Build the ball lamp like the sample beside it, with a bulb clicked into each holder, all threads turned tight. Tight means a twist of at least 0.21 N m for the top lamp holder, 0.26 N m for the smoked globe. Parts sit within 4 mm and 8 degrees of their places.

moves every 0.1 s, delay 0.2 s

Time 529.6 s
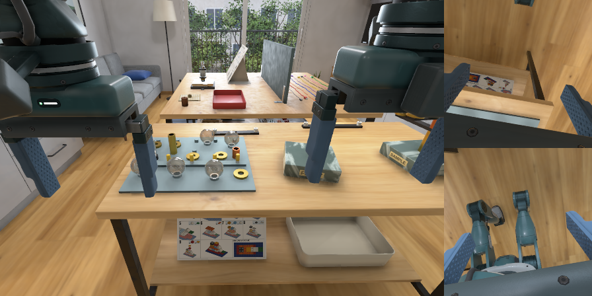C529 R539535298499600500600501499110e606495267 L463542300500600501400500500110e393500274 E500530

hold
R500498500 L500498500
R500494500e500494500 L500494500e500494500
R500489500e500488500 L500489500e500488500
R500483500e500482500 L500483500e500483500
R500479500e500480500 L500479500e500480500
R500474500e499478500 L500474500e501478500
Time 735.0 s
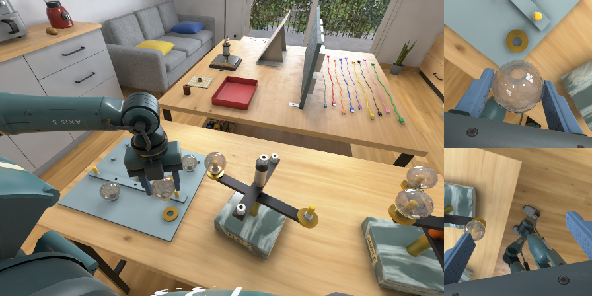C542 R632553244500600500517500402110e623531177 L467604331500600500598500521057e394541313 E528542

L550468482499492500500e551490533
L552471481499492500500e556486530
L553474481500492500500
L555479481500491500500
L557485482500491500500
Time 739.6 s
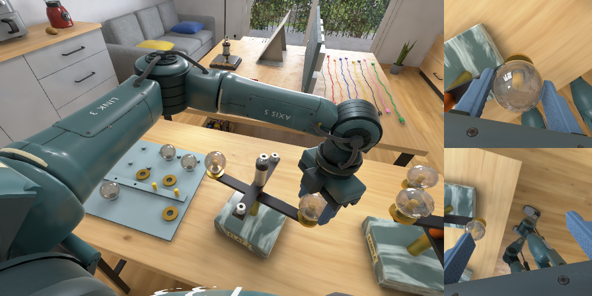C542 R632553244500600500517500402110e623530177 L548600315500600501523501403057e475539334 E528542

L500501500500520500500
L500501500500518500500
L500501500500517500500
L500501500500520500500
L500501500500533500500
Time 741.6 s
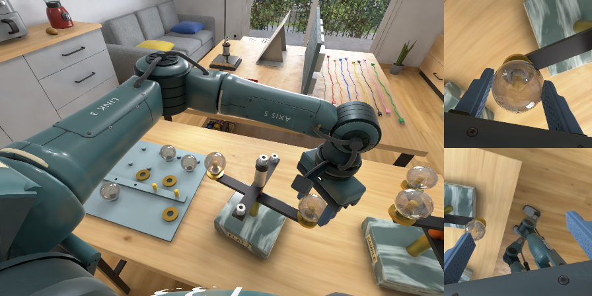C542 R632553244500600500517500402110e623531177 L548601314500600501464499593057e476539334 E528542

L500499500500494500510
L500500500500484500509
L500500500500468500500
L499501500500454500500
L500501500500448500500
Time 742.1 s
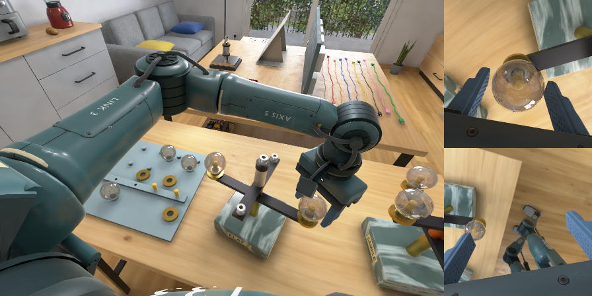C542 R632553244500600500517500402110e623531177 L548601315500600501449499586066e476539334 E528542

L500500500500447500500
L500500500500447500500
L500500500500446500500
L500500500500446500500
L500500500500447500500
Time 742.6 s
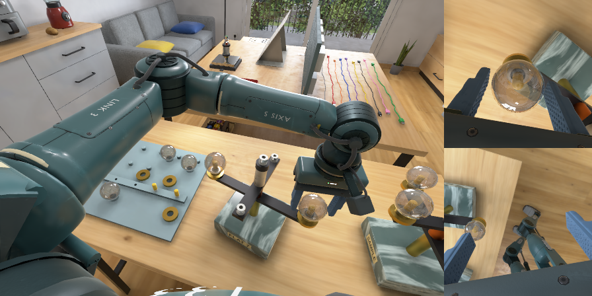C542 R632553244500600500517500402110e623531177 L548601315500600501400500507066e475540334 E528542

L500500499500447500500
L500500500500446500500e501496500
L500500500500446500500
L500500500500447500500
L500500500500447500500
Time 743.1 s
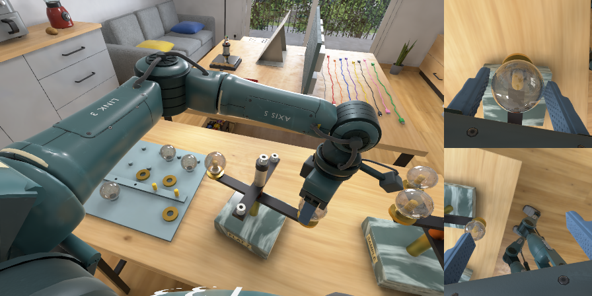C542 R632553244500600500517500402110e623530177 L548600315500600500440500420066e475540334 E528542

L500500500500446500500
L500500500500446500500
L500500500500447501500
L500500500500447501500
L500500500500446500500
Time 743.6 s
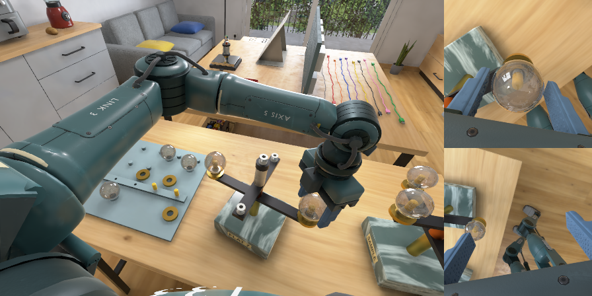C542 R632553244500600500517500402110e623530177 L548600314500600500535500406066e475540334 E528542

L500500500500446500500
L500500500500447500500
L500500500500447500500
L500500500500447500500
L500500500500446501500
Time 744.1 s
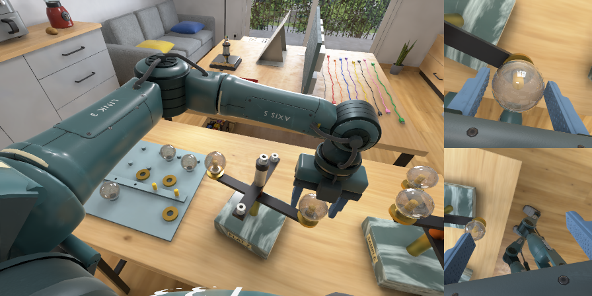C542 R632553244500600500517500402110e623530177 L548600315500600500598500478066e475540334 E528542

L500500500500450501500
L500501500500469500500
L500501500500489500500
hold
hold
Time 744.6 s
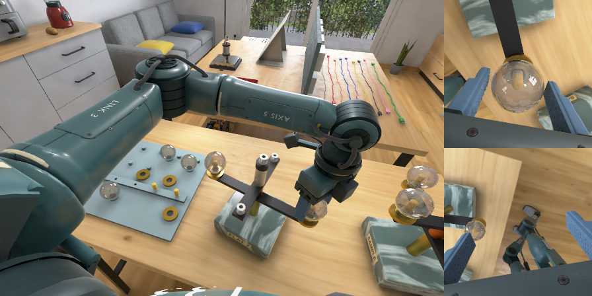C542 R632553244500600500517500402110e623530177 L548600315500600500585500553066e475541334 E528542

L500500500500507500488
L499500500500516500500
L500500500500532500500
L500500500500546500500
L500500500500552500497
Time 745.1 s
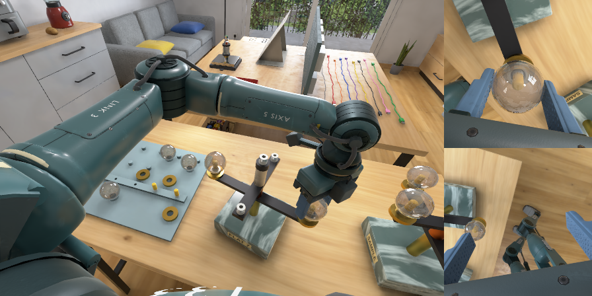C542 R632553244500600500517500402110e623530177 L548601315500600500592500538056e475541334 E528542

L500500500500553500500
L500500500500554500500
L500500500500554499500e501495500
L500500500500554499500
L500500500500551500500
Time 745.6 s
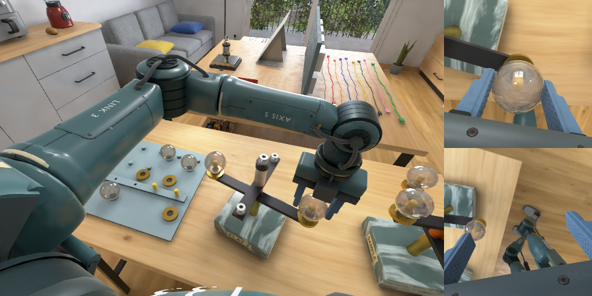C542 R632553244500600500517500402110e623530177 L548601315500600500584501445056e476541334 E528542

L500500500500539500500
L500500500499526500500
L500500500499519500500
L500500500500518500500
L500500500500518499500
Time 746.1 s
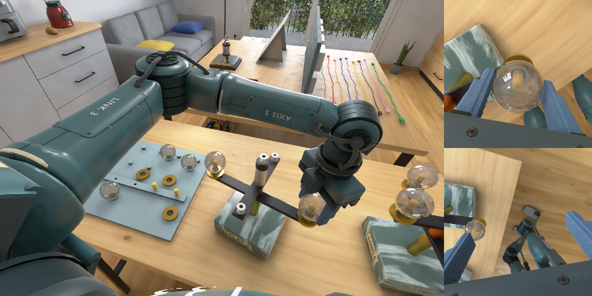C542 R632553244500600500517500402110e623530177 L548600315499600500526500403056e476539334 E528542

L500500500500520499500
L500500500500532500500
L500500500499546500500
L500500500499552500500
L500500500500553500500
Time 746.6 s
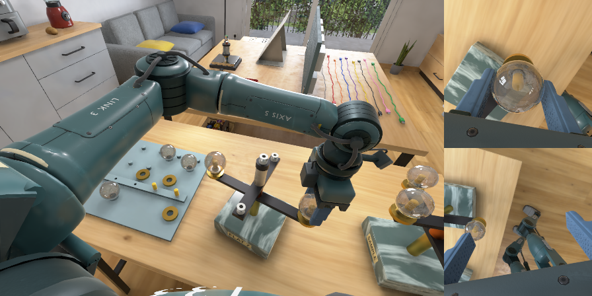C542 R632553244500600500517500402110e623530177 L548600315500600501478501402056e476540334 E528542

L500500500500554500500
L500500500499554500500
L500500500499554500500
L500500500500554500500
L500500500500554500500
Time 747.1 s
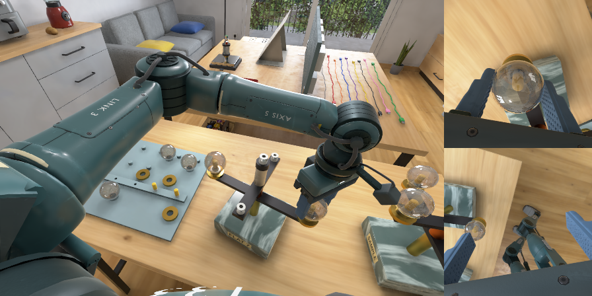C542 R632553244500600500517500402110e623530177 L548601315500600500406500465056e476540334 E528542

L500500500499551500500
L500500500499539500500
L500500500500526500500
L500500500500519500500
L500500500500518499500
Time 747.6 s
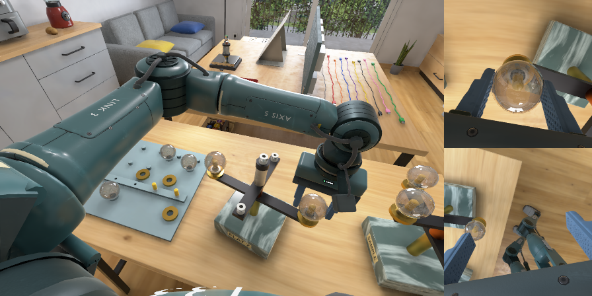C542 R632553244500600500517500402110e623530177 L548601314499600500412500548056e476540334 E528542

L500500500500517499500
L500500500500520500500
L500500500500533500500
L500500500500542500500e500496500
L500500500500530500500
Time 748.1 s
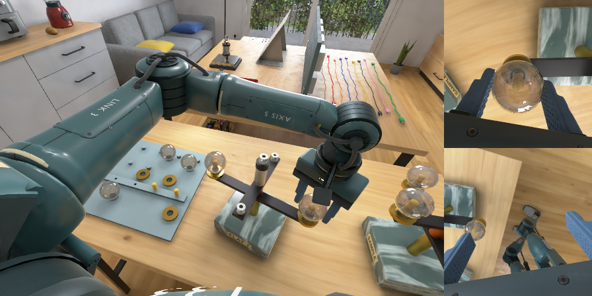C542 R632553244500600500517500402110e623530177 L548601315500600500436499577056e476540334 E528542

hold
hold
hold
L500500500500493500510
L500500500500484500500
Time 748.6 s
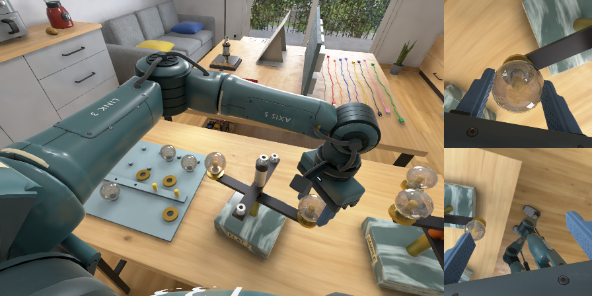C542 R632553244500600500517500402110e623531177 L548601315500600501466499594056e476540334 E528542

L500500500500469500500
L500500500500454500500
L500500500500447500500
L500500500500446500500
L500500500500447500500
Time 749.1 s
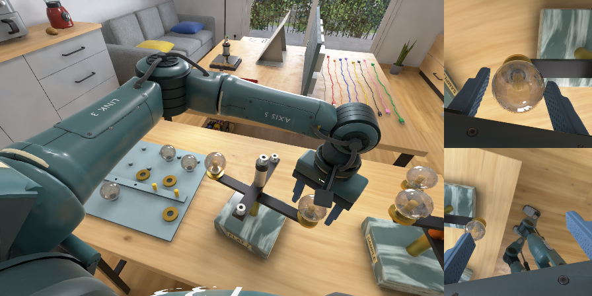C542 R632553244500600500517500402110e623531177 L548601314500600500422500563066e476540334 E528542

L500500500500447500500
L500500500500446500500
L500500500500446500500
L500500500500446500500e501496500
L500500500500446500500
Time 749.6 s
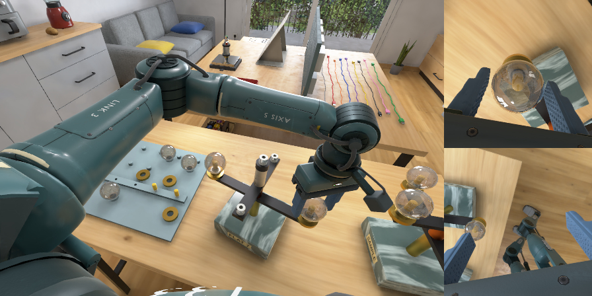C542 R632553244500600500517500402110e623531177 L548601315500600500405500469066e475541334 E528542

L500499500500446500500
L500500500500447500500
L500500500500447501500
L500500500500446501500
L500500500500446500500
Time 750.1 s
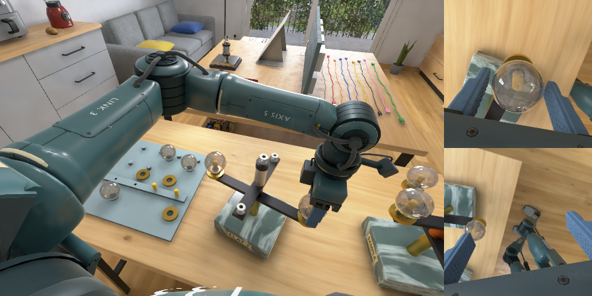C542 R632553244500600500517500402110e623530177 L548601315500600500475500403066e475539334 E528542

L500500500501446500500
L500500500501446500500
L500500500500447500500
L500500500500447500500
L500500500500446500500
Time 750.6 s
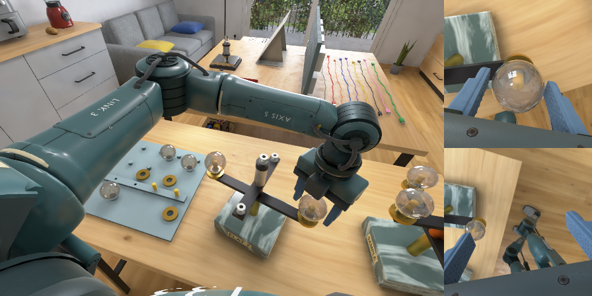C542 R632553244500600500517500402110e623530177 L548601315500600501568501427066e476540334 E528542

L500500500500446500500
L500500500500446500500
L500500500500446500500
L500500500500450501500
L500500500500469501500
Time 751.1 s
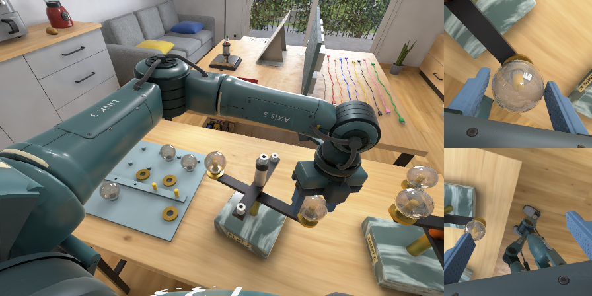C542 R632553244500600500517500402110e623530177 L548601315500600501598500519066e475541334 E528542

L500500499500489500500
hold
hold
L500500501500507500488
L500500501500516500500
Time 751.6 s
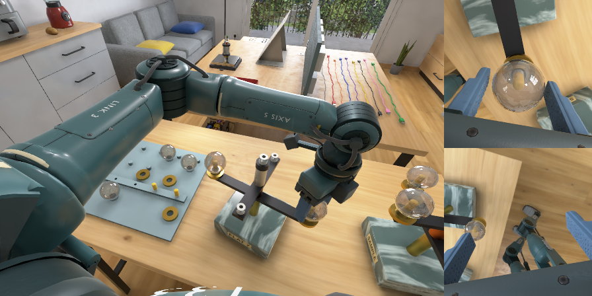C542 R632553244500600500517500402110e623530177 L548601314500600500584500554066e475541334 E528542

L500500500500531500500
L500500500500546500500
L500500500500553500500
L500500500500554500496
L500500500500554500500
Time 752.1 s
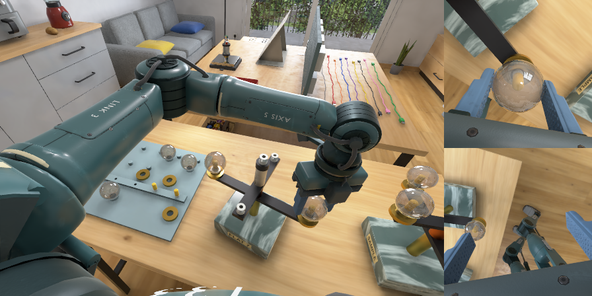C542 R632553244500600500517500402110e623530177 L548601315500600500600500502057e475541334 E528542

L500500500499554500500
L500500500499553500500e500497500
L500501500500553500500
L500501500500554499500
L500500500499554499500
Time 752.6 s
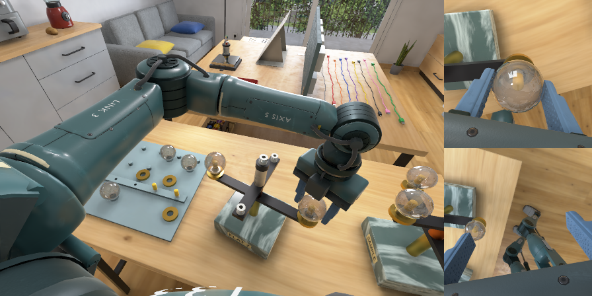C542 R632553244500600500517500402110e623531177 L548601315499600500556501417056e476541334 E528542

L500500500499554500500
L500500500499554500500
L500500500499554500500
L500500500499551500500
L500500500499539500500
